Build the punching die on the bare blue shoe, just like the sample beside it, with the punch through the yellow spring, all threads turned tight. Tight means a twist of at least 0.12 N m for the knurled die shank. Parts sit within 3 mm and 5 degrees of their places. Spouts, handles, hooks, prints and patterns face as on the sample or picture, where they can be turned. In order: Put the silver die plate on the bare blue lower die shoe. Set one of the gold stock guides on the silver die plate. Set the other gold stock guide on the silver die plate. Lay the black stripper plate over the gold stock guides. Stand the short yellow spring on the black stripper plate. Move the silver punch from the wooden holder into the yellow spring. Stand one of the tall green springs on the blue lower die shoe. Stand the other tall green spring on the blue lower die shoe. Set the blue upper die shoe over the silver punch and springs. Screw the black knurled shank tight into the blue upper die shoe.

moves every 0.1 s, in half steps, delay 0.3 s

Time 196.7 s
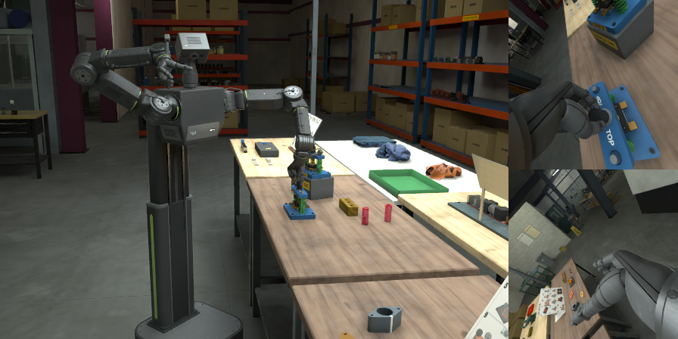C513 R435512674584524450445530422080t513490603i518589604m503590605r489590602l476588586e340510726 L547637791507598481538480410019t513477604i520445605m505446606r492465547l482465542e541547836

L498498500498490500500t501501500i500499500
L498498500498476500500t501501500i500499500m499499500
L498498500500438498500t500502500i500498500m500498500
L496498499500402498500t500503500i500498500m500497500e500508516
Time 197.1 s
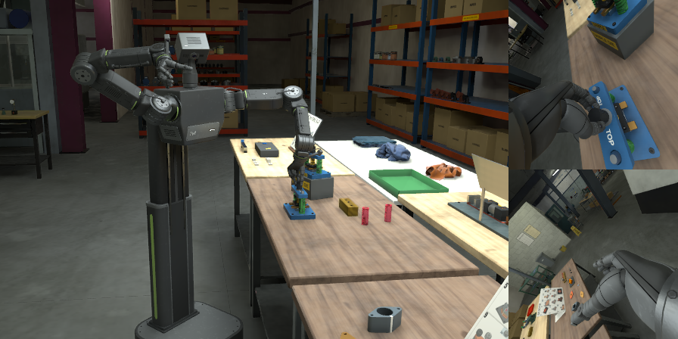C513 R435512674584524450445530422080t513490603i518589604m503590605r489590602l476588586e340510726 L547637791508598481538480410022t513479604i519444605m505445606r492465547l482465542e541547836

L496498499500374498500t500504500i500495500m500494499r500500502l500502502
L498498498498366498500t499503500i500496500r500501505l500502505
L498498498498362500500r500500504l500501503e495510550
L498500498498362500500m501499500r500500503l500499503e493516561
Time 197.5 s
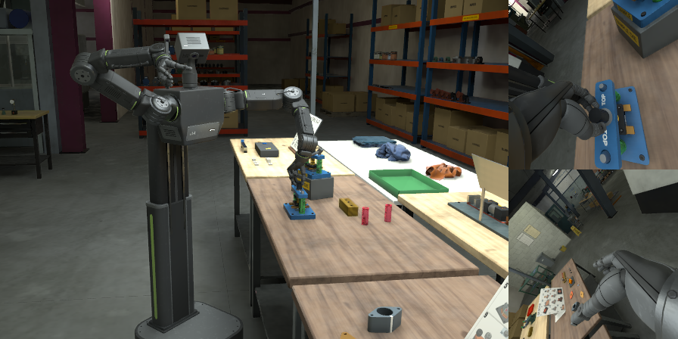C513 R435512674584524451445530422080t513490603i518589604m503590605r489590602l476588586e340510725 L547637791515598485569479430027t513481604i520442605m505442606r492465547l482465542e541549838

L498498498498362500500r500500502l501500503
L500498498498362500500l501501503e482522576
L500498498498362500500r500500502
L502500498498360500500r500500502l500500501
